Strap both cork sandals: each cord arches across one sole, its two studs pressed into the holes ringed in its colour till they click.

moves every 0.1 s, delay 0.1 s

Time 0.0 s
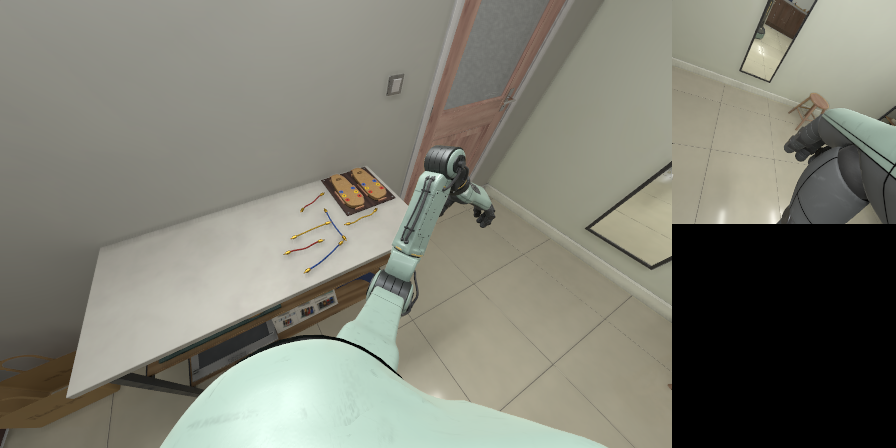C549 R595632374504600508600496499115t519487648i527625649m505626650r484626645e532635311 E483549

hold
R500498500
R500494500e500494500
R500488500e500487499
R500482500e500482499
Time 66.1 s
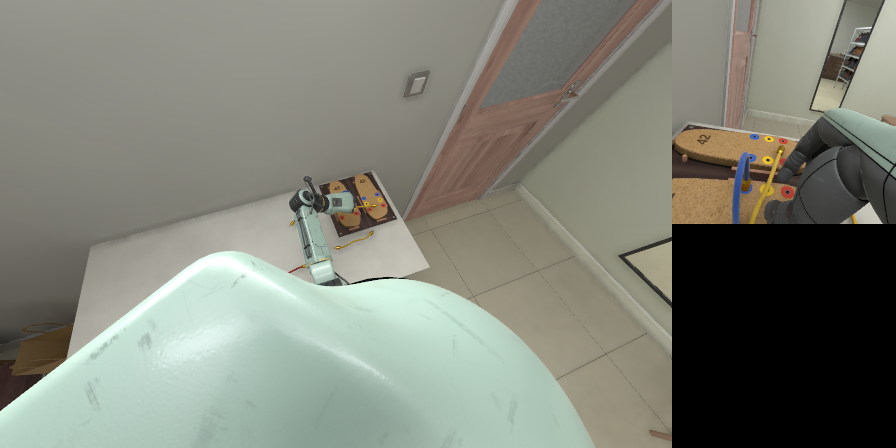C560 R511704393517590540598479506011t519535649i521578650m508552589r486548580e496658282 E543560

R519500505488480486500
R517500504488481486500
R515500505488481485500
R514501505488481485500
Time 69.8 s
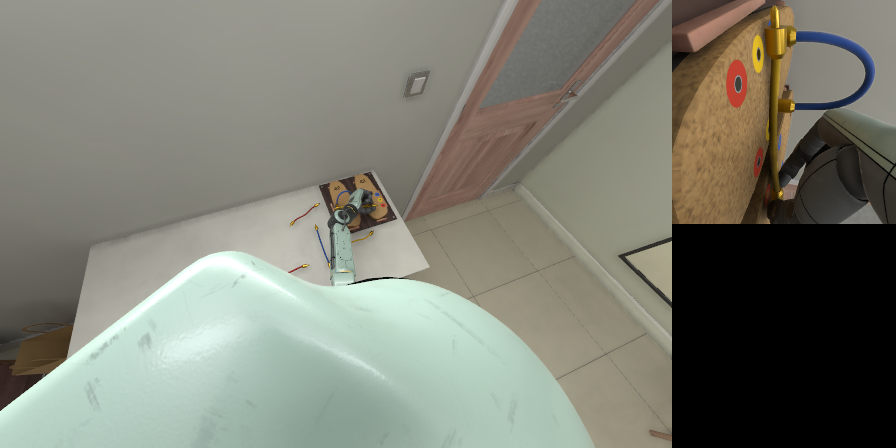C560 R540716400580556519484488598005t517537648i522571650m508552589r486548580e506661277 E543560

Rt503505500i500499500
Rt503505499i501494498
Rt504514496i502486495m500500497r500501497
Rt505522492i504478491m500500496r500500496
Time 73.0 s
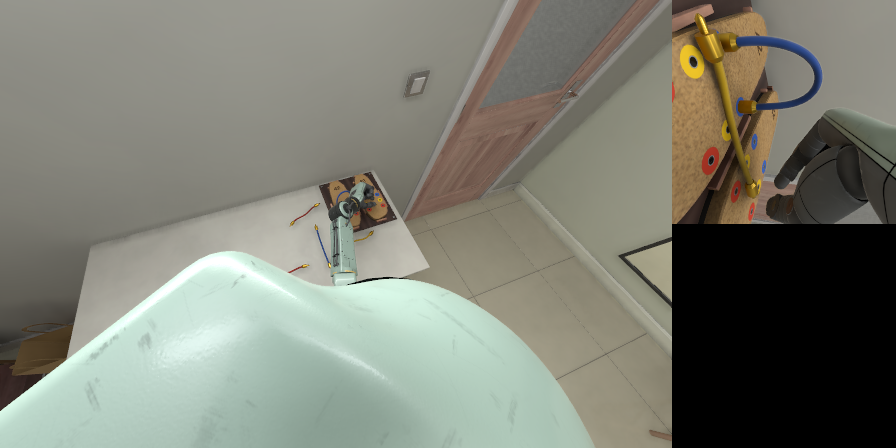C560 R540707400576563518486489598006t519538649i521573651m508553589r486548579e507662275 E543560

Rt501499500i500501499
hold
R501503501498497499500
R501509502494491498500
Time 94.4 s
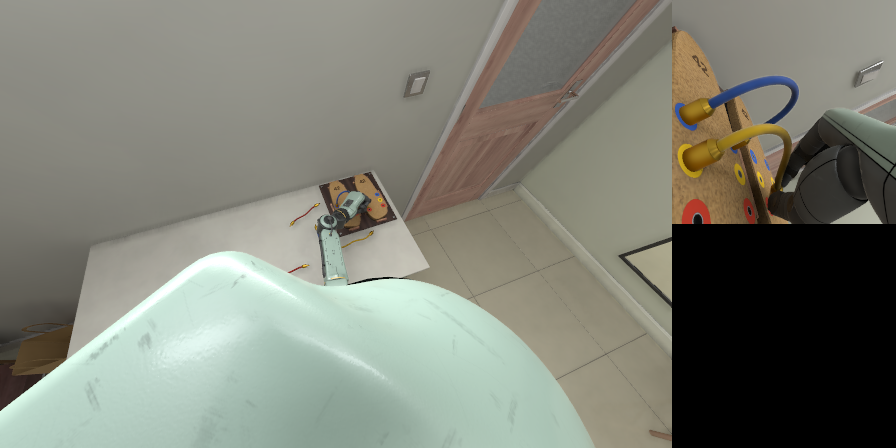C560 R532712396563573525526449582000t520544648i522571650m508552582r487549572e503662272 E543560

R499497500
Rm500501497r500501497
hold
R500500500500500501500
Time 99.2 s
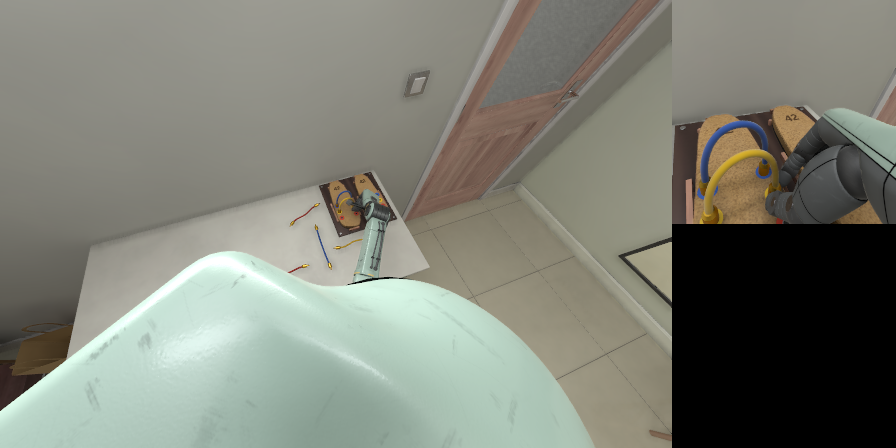C560 R522715397461590520542498591001t522543648i521572650m508554576r487551567e515662273 E543560

R501486475500496491500t499493500i499505500m500500502r500499503
R478494461499494487500t498493500m500498508r500499506
R460499457499494485500t498494500m500499505r500499506
R452500459499494485500m500499508r500499507
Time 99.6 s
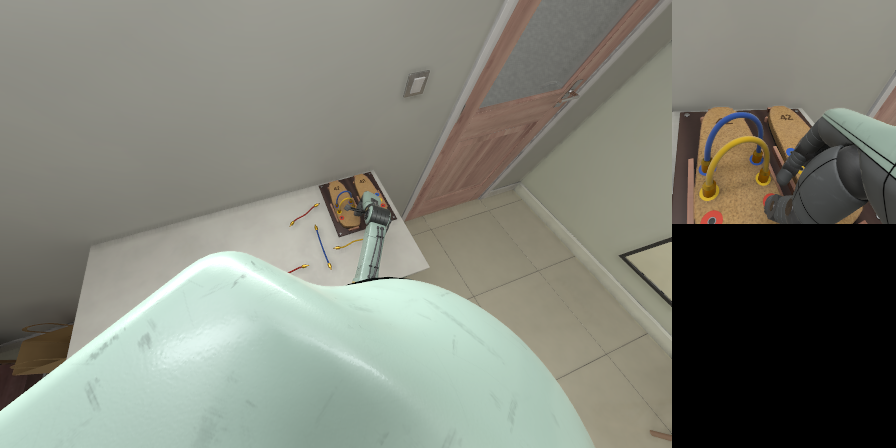C560 R522710387473595518536493593008t521538648i521576650m508553579r487550570e511664263 E543560

R453502462498494484500m499500506r500499506
R457502464498493483500t499499500m499500506r500499505
R461502466498492483500
R464502468498492484500m500500502
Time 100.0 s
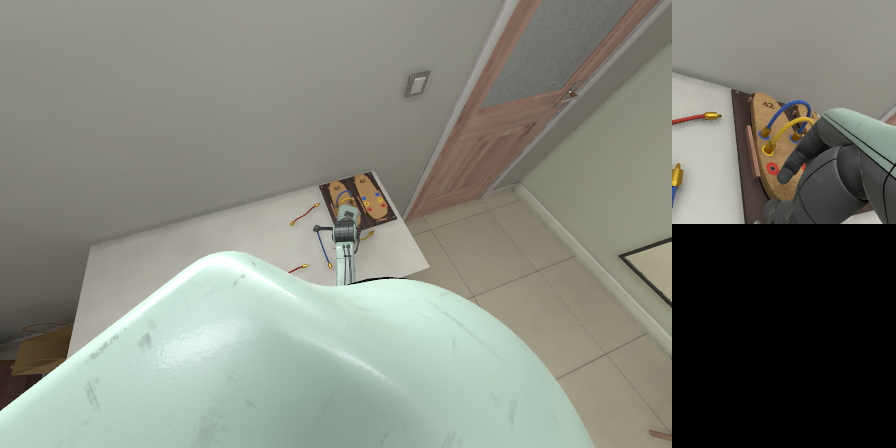C560 R504711370496599515525487596010t520535648i521577650m508552587r487549578e508666246 E543560

R466502470498493484500
R468502472498493483500
R469502474498493483500
R470502474497493482500
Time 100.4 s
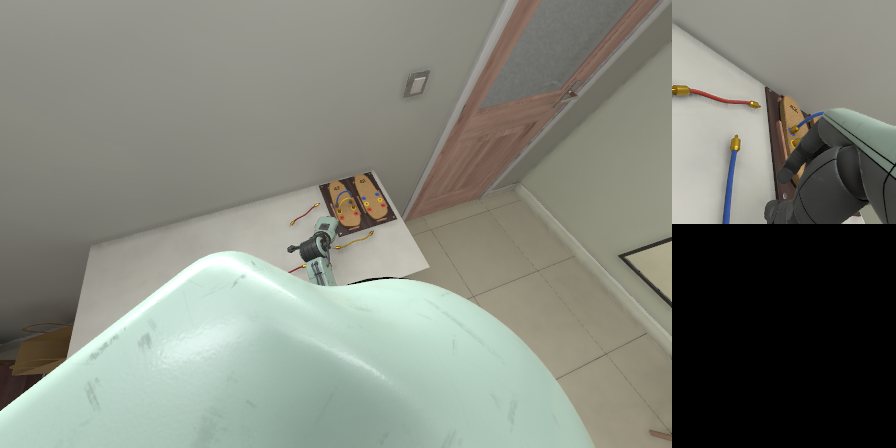C560 R490711356521597514510484598011t519535648i521577650m508552589r487549579e510666238 E543560

R470502474497493481500
R470503474497492481500
R470503474497492480500
R470504473496492479500
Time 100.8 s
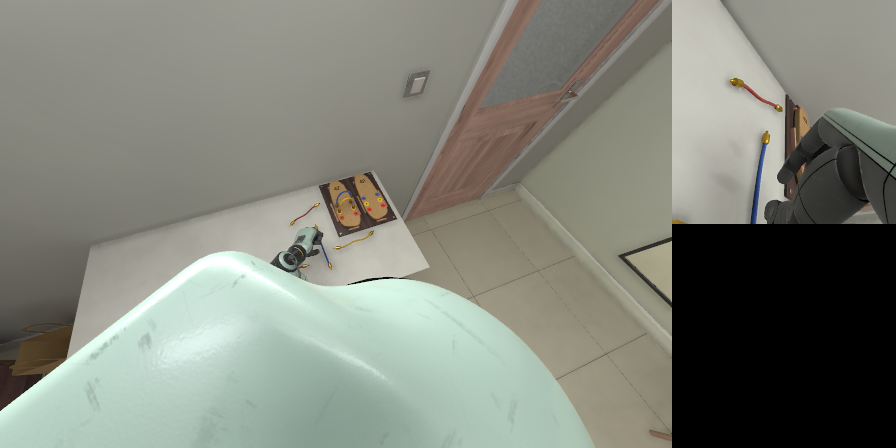C560 R478711345546588515495486599011t519535648i521577650m508552589r487549579e511666240 E543560

R469504473496492478500
R470505474496492477500
R475504478496494480500
R482502483497496485500
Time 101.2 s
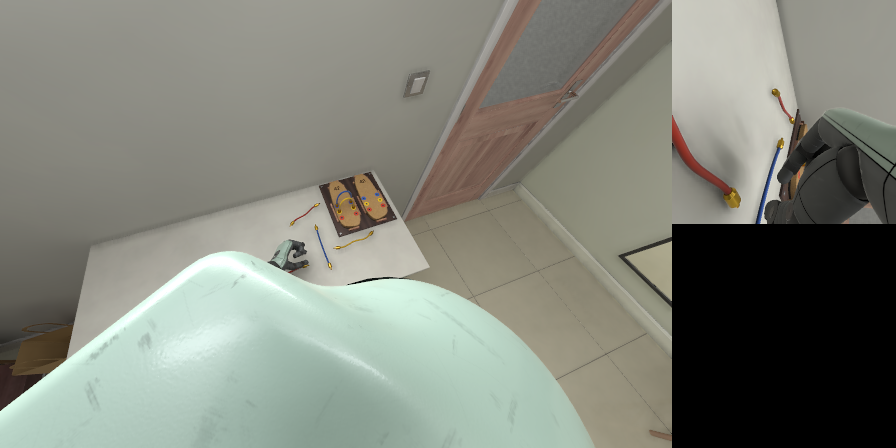C560 R466712333571568519479495598011t519535648i521577650m508552589r487549579e506666246 E543560

R490501491498497492500
hold
R500501500499500500500
hold
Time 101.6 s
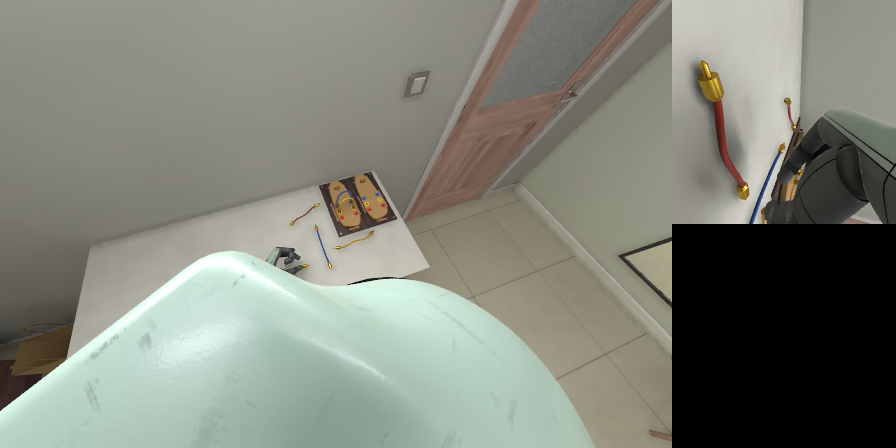C560 R461712329579557521474500597011t519535648i521577650m508552589r487549579e502666248 E543560

R500501500
R501510501500501500500
R503521501500502499500
R504523501
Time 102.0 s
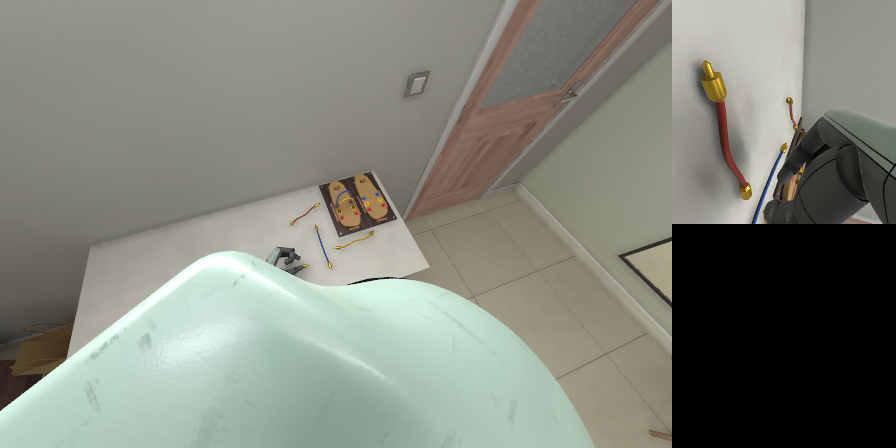C560 R462714329579557520475501597011t519535648i521577650m508552589r487549579e501666248 E543560

R504519502
R505514501
R505509501
R503505500
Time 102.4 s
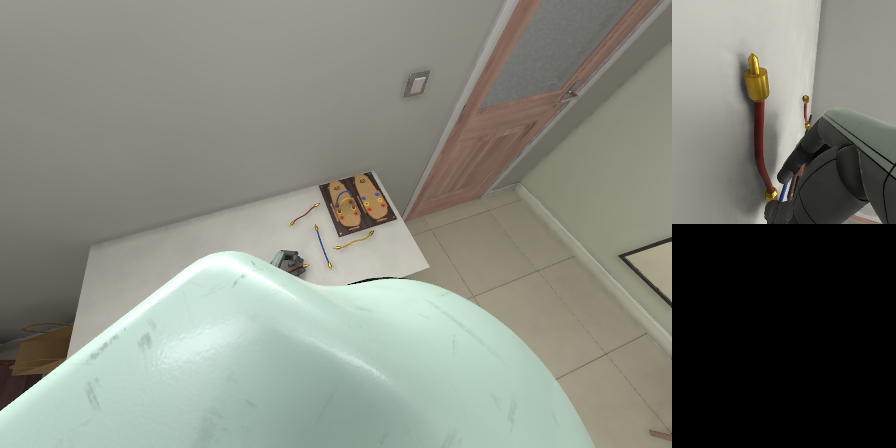C560 R463723329580557519476501597011t519535648i521577650m508552589r487549579e500666249 E543560

hold
hold
hold
Rt500504500i500496500
hold
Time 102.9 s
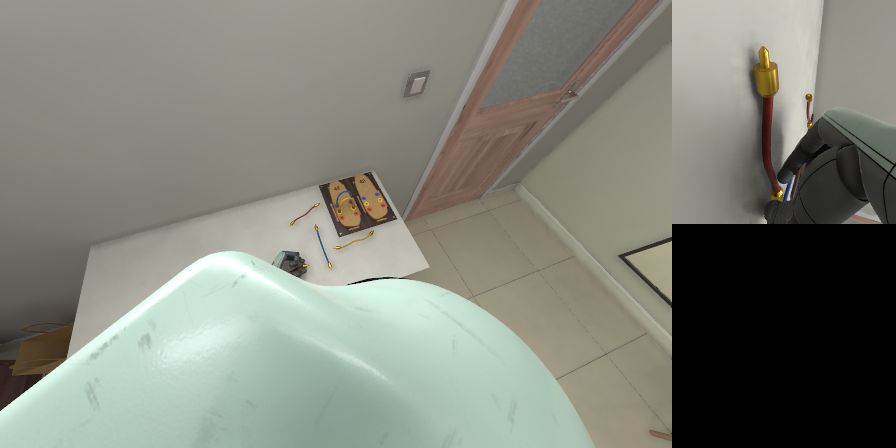C560 R464724330580557519476501597011t519535648i520577650m508552589r487549579e500666249 E543560

Ri501495500
Rt500503501i501494500
Rt500503501i501494500
Rt500504500i501493499
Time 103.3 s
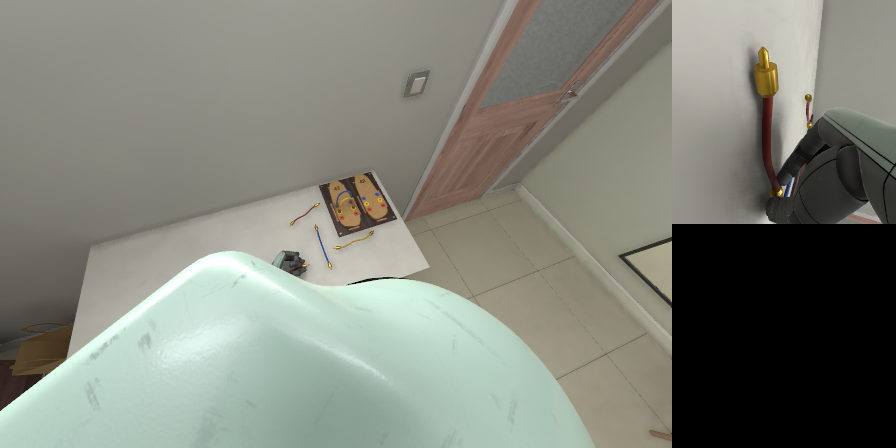C560 R464724330580557519476501597005t520539649i521574651m508552589r487549579e500666249 E543560

R501501500t500506499i501492499
Rt500502499i501496499
Rt501508498i502490497m500500499r500500499
Rt502515495i503484494m500500496r500500496
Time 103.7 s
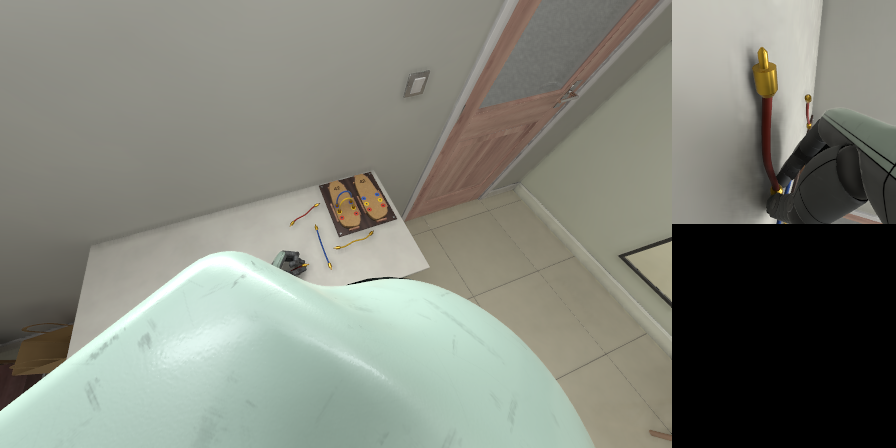C560 R464724330580557519476500597001t520541649i521572651m508552589r487549579e500666249 E543560

Rt502520493i504479492
Rm500500496r500500496
R501498499m500500496r500500497
R500495499m500500496r500500497
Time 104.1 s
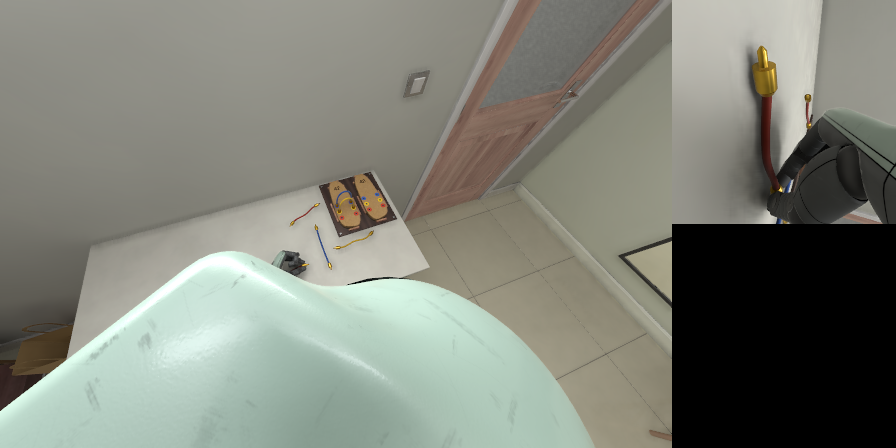C560 R464723330580557519476500597000t520543648i522570651m508553585r487549575e500666249 E543560

R500490500t501516495i502482494m500500496r500501497
R500487500500501500500t501510497i501488496m500500496r500501497
R500491500t501508498i501490497m500500496r500501497
R500497500m500500497r500501497
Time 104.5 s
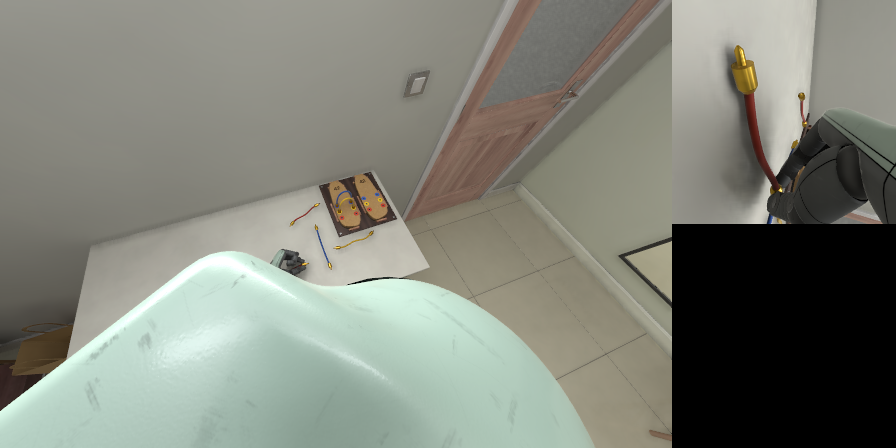C560 R464719330580557519477501597000t520543649i522570651m508553579r487550571e501666248 E543560

Rm500501497
Rr500501498
R500499500500500501500
R497489500499500506500
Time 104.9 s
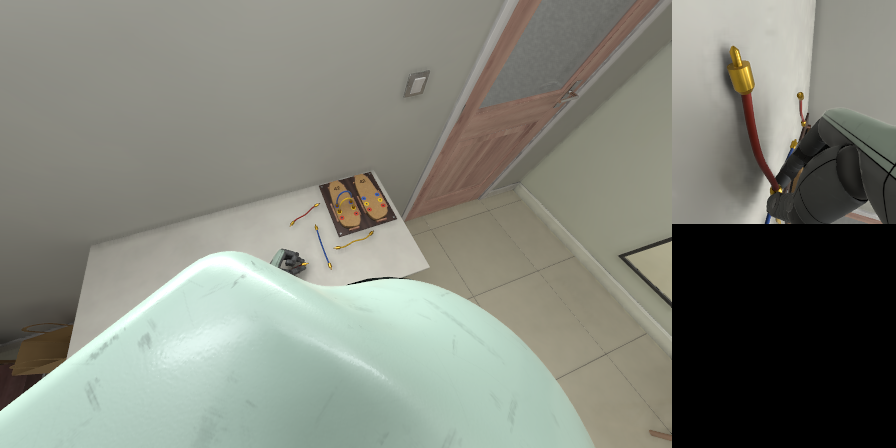C560 R464719330580557519477501597001t520542649i522570651m508554576r487551568e501666248 E543560

R494477500497501511500
R494469501495503517500t501510497
R496465502495505522500t502513496i502487496
R498465503495507524500t502515495i502485495
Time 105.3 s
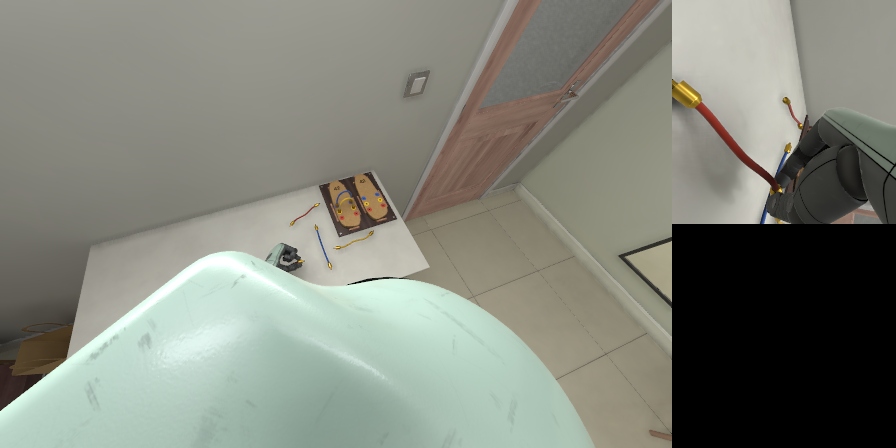C560 R461709330567573513480501598001t520542649i522570651m508554576r487551567e504666247 E543560

R500468504495508525500t502516495i502483494
R503476506496510526500t502518494i503481493
R506485506497512527500t502519493i503480492
R513491507497513525500t502517494i503483493
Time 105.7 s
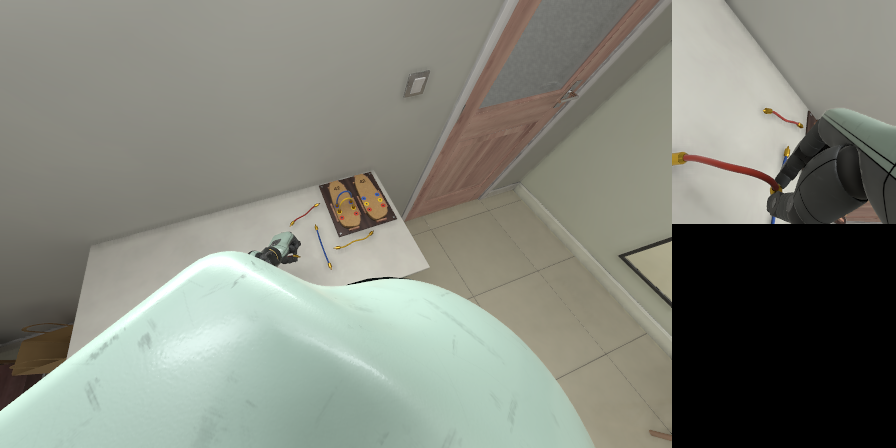C560 R460697331533594500493502600000t520543649i521570651m508554576r487551567e507666245 E543560

R520494509495515523500t502514496i502486495r500501500
R525496511492518519500t501509497i501491497
R529498513488519515500t502511497i502488497
R530498514486520513500t502513496i502486496
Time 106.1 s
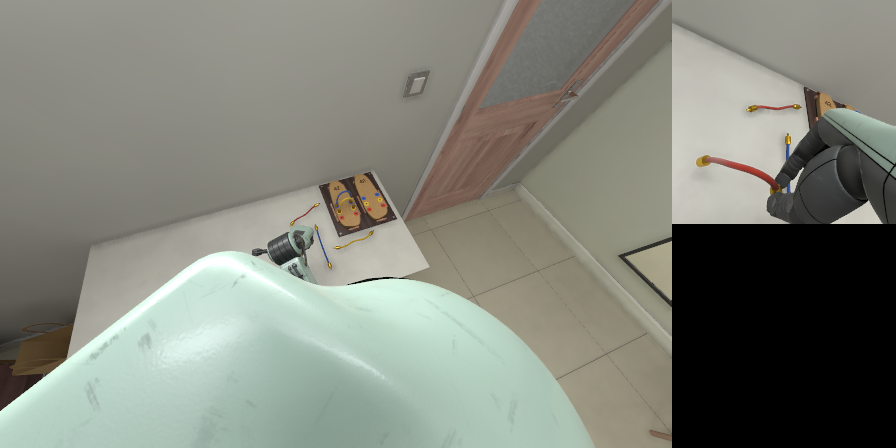C560 R468695335499599486515514598001t520542649i521570650m508554576r487552567e509666243 E543560

R531499514485521512500t502515495i503484494
R532500513487521513500t502517494i503482493
R532500512490521515500t502519494i503481493
R532500512494523514500t502516495i503484495
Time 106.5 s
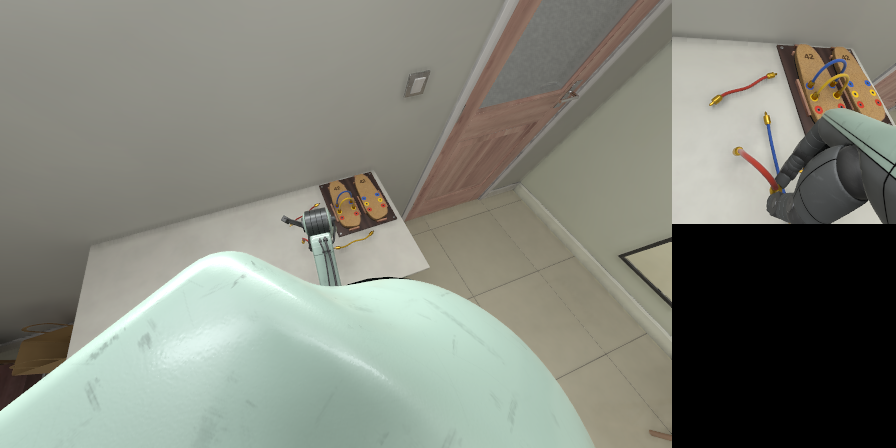C560 R481695340470591471539539583000t520543648i521570650m508554576r487552567e506666251 E543560

R531500512498525513500t501510497i501490497
R527501511500526511500t501508498i501490497
R522501510502527509500
R519501511503527507500t501511497i502488496
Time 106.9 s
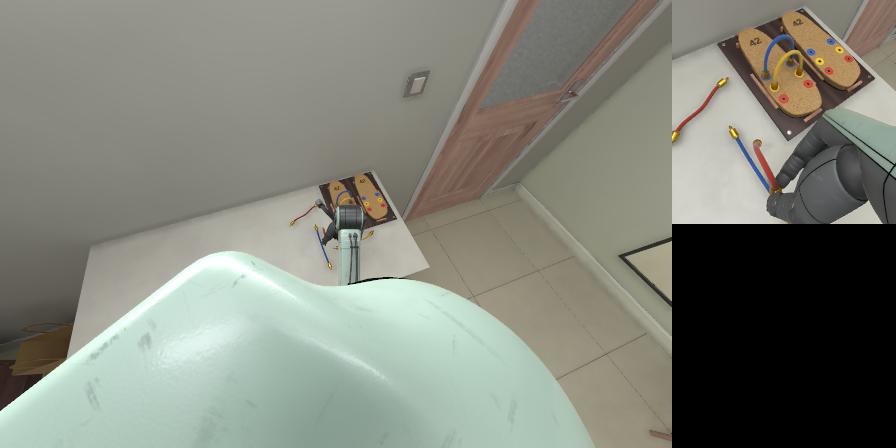C560 R492694346444581485558552563001t520542649i521570651m508554576r487552567e508666253 E543560

R518501513504527506500t501514496i502486495
R516501515504528505500t502515495i503484494
R516501516504529504500t502517494i503483493
R516501517504528503500t502519493i503481493
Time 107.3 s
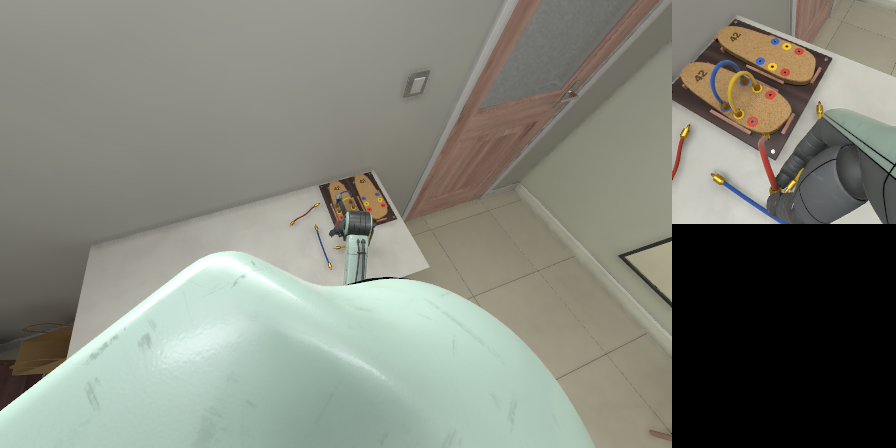C560 R500695353436575516574556537000t520543649i522570650m508554576r487552567e508666249 E543560

R515502519504528504500
R514502521505528505500
R514502522505528506500
R515502524505527507500
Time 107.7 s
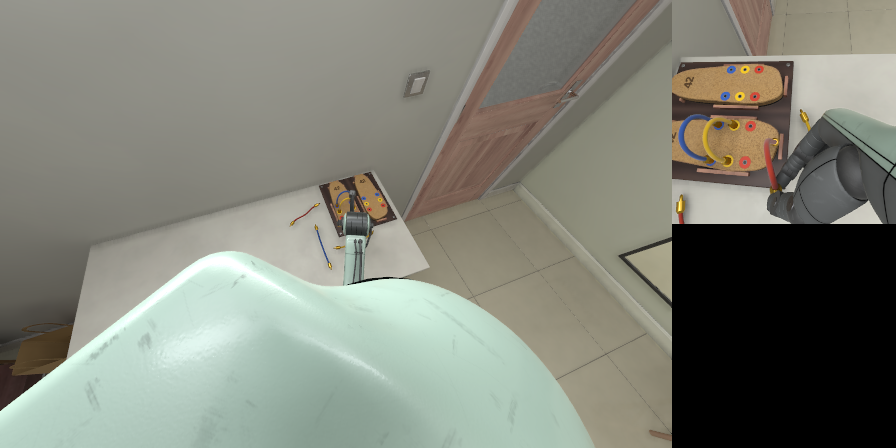C560 R507695363444569547580560507000t520543648i521570650m508554576r487552567e508666249 E543560

R514502526506526508500
R510505527507525507500
R504507529507524504500
R493513524501516494500
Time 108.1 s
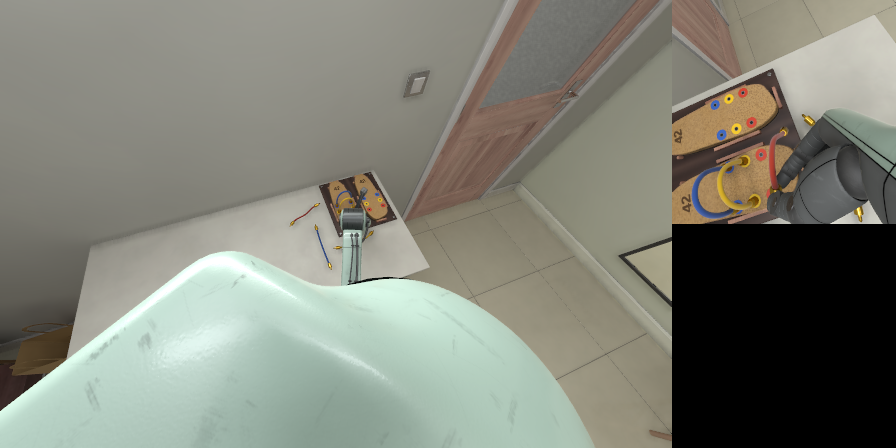C560 R513697377461558572570569483000t520544648i521570651m508554576r487552567e508666254 E543560

R482519516493507482500
R480518509489502475500
R485514505487500474500
R491511503487500475500t502515495i503482493
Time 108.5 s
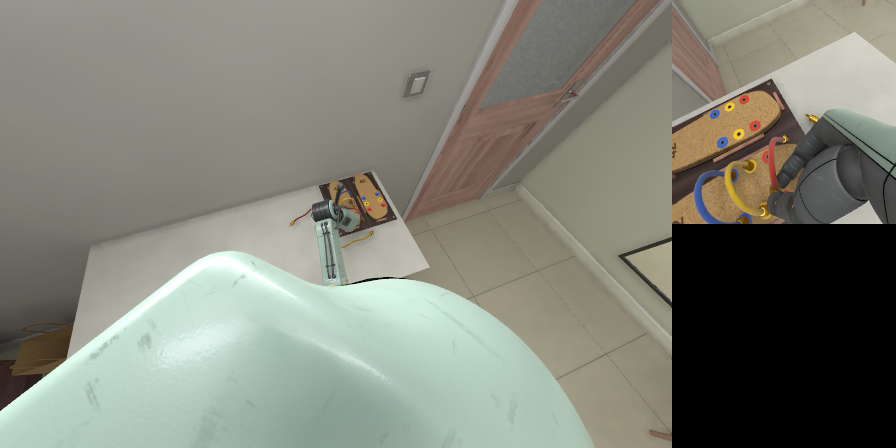C560 R508705383486572568584545470000t520544648i521570651m508554576r487552567e504664265 E543560

R493510503487500475500t502513496i503484495
R495508502489500479500t502516495i503482494
R496505502492500484500t502518494i504480493
R498503500495500491500t501515495i502483494
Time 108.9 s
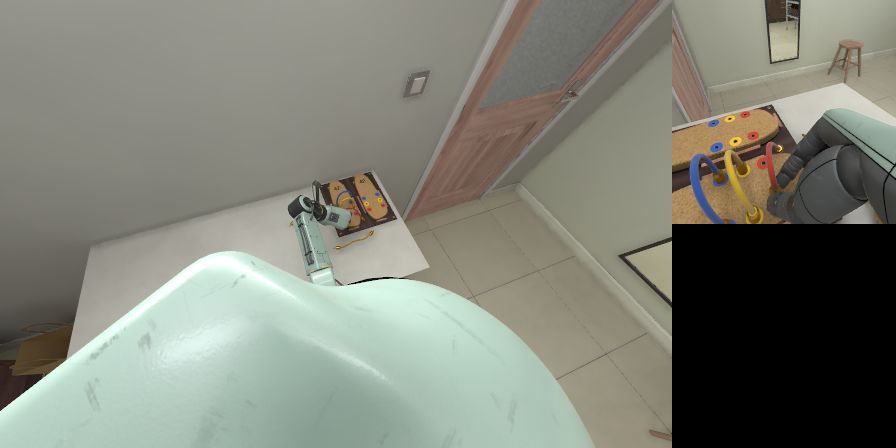C560 R506709383513583555593508465000t520543648i522570651m508554576r487552567e497660277 E543560

Rt501509497i501489496
Rt501508498i501491497
R500500500
hold
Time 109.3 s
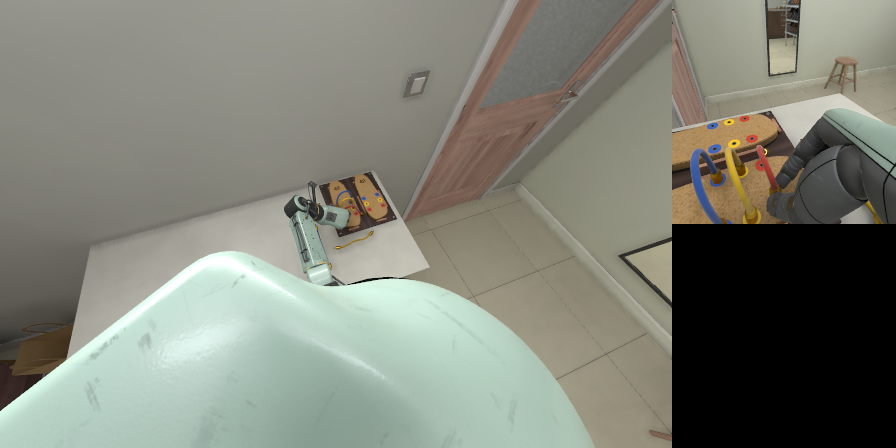C560 R506710383517584552594502465001t520542649i522570651m508554576r487552567e494659280 E543560

hold
R500504499
R500508498t502512496i502488496
R500508498t502513496i502487496
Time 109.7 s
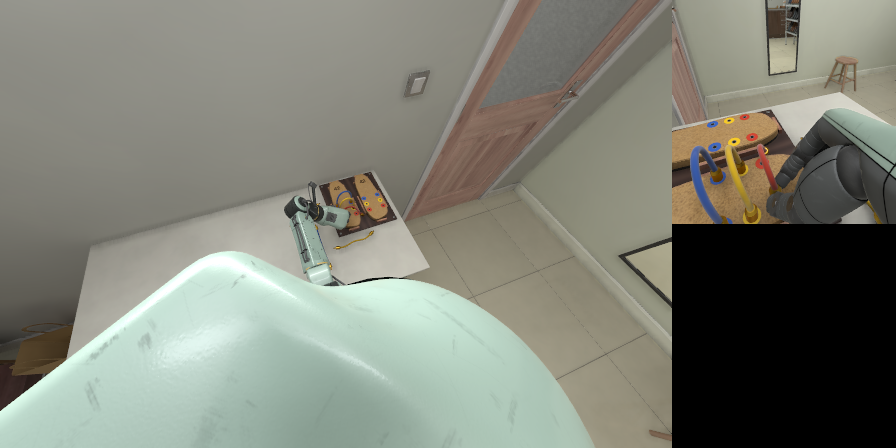C560 R506711383517584552594503465001t520542649i522570651m508554576r487552567e495659280 E543560

R500505499
R500505500
R500505500
hold
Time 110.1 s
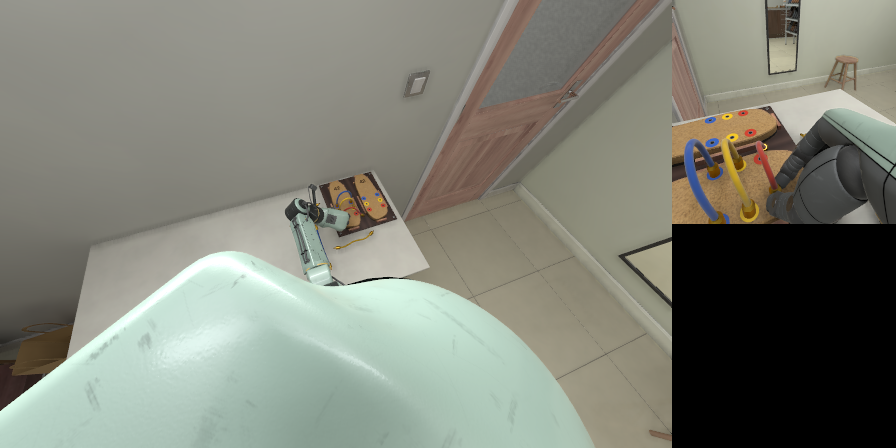C560 R506713383517583552594503465000t521543649i522570651m508554576r487552567e495659280 E543560

Rt501515495i502484494
Rt502518494i503481493
Rt502520493i503479492
R500502500t503525490i505475489
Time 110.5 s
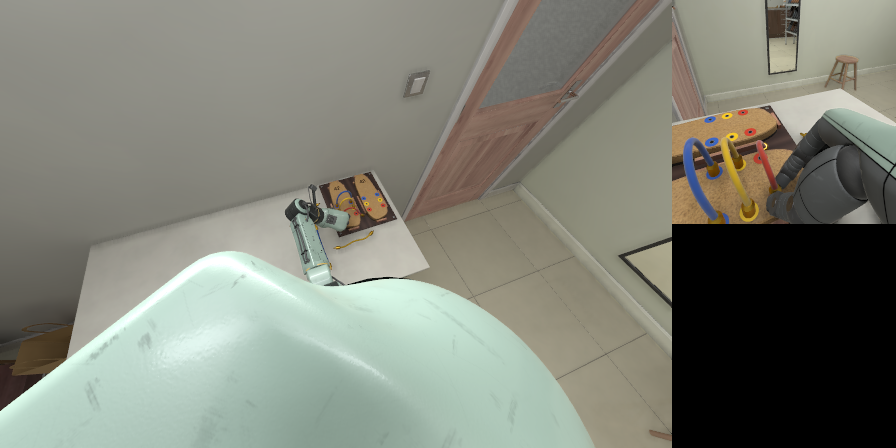C560 R506714383517583552594503465000t521543649i522569650m508554576r487552567e495659280 E543560

R500505500t503528488i505472487
R499508500
R499510500
R500512500t503527489
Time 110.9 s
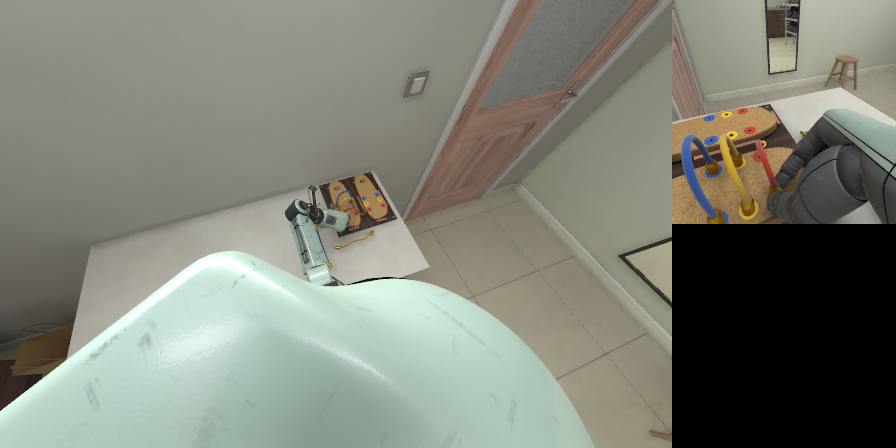C560 R505715383517583553594503465000t521544648i523569650m508554576r487552567e494659281 E543560

R500510501
hold
hold
hold
R500504501t500514496i501485495
